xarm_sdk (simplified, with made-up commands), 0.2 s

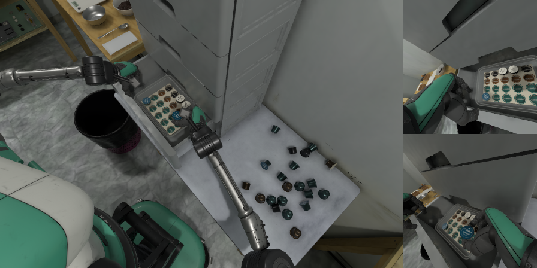R 487 105 182, -19 78 -60, 98 13 -14, 13, tips 15 27 124, 15 66 125, 7 45 62, -10 43 56, -22 41 51. L 477 297 213, -4 7 -100, -95 -32 1, 27, tips 15 -18 124, 15 -76 126, 6 -43 74, -10 -40 66, -22 -39 59. Base. Camera 235 -205 850, 33 28 -90, 60 -80 -3
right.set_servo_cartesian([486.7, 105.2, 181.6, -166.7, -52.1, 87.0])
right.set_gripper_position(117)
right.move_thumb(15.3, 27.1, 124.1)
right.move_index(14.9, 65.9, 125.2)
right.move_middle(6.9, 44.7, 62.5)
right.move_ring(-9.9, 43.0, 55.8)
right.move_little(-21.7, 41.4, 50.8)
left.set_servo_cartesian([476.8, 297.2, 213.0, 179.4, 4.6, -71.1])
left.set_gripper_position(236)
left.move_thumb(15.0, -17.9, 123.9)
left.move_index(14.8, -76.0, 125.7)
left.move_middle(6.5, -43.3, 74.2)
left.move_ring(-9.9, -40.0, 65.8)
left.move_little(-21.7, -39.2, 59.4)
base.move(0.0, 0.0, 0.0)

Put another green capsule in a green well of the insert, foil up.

right.set_servo_cartesian([494.1, 154.9, 168.6, -171.4, -50.4, 97.2])
right.set_gripper_position(0)
right.move_thumb(16.1, 37.2, 121.8)
right.move_index(16.4, 55.6, 122.7)
right.move_middle(6.9, 44.7, 62.4)
right.move_ring(-10.0, 42.4, 56.0)
right.move_little(-20.9, 40.6, 51.4)
left.set_servo_cartesian([466.3, 296.4, 223.3, 179.7, 1.8, -72.5])
left.set_gripper_position(240)
left.move_thumb(15.1, -18.7, 123.9)
left.move_index(15.5, -76.3, 125.8)
left.move_middle(6.4, -43.3, 74.3)
left.move_ring(-9.9, -40.0, 66.0)
left.move_little(-21.4, -39.0, 59.5)
base.move(0.2, 0.2, 0.0)
